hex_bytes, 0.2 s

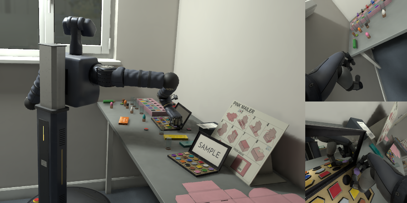R 182 651 1957, 3 100 -3, 70 -4 -71, 12, tips 17 27 106, 17 65 109, 7 43 70, -10 41 62, -22 40 56. L -480 579 2341, 1 100 5, -82 3 -57, 22, tips 16 -21 106, 17 -72 108, 6 -43 74, -9 -40 66, -21 -39 59. Base. Camera 659, 2 24 97, 100 -6 0

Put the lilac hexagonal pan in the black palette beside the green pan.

800800800800800800CF88007D680C7FE8227F7800800800800800800800800800800800800800800800C63800800800800800800800800800800800800800800800800800800
